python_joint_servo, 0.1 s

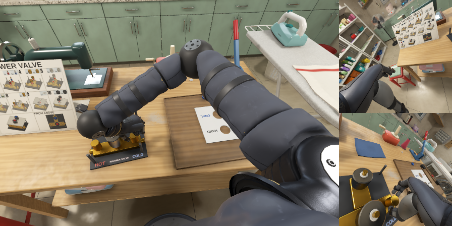R joints 89 13 -110 101 71 -105 158, 471 -79 76, 0 0 -100, 38 -92 0, 33, tips 14 23 124, 24 70 125, 6 71 125, -10 40 66, -21 40 59. L joints -38 62 86 134 85 -104 23, 291 466 314, 0 0 -100, -98 -18 0, 96, tips 15 12 123, 21 -106 124, 4 -106 125, -13 -107 122, -28 -104 102. Torso joints 649. Base. Head -30 50. Camera 117 -38 596, 56 -32 -77, -50 -87 0
right.servo_j([1.550, 0.223, -1.915, 1.770, 1.234, -1.835, 2.758])
right.gripper.move(0.033)
right.move_thumb(0.014, 0.023, 0.124)
right.move_index(0.024, 0.070, 0.125)
right.move_middle(0.006, 0.071, 0.125)
right.move_ring(-0.010, 0.040, 0.066)
right.move_little(-0.021, 0.040, 0.059)
left.servo_j([-0.661, 1.083, 1.501, 2.331, 1.488, -1.815, 0.403])
left.gripper.move(0.096)
left.move_thumb(0.015, 0.012, 0.123)
left.move_index(0.021, -0.106, 0.124)
left.move_middle(0.004, -0.106, 0.125)
left.move_ring(-0.013, -0.107, 0.122)
left.move_little(-0.028, -0.104, 0.102)
torso.move(0.649)
base.move(0.000, 0.000, 0.000)
head.move(-0.525, 0.874)

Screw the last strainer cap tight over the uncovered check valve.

right.servo_j([1.552, 0.225, -1.916, 1.776, 1.230, -1.833, 2.753])
right.move_thumb(0.014, 0.022, 0.124)
right.move_index(0.025, 0.070, 0.125)
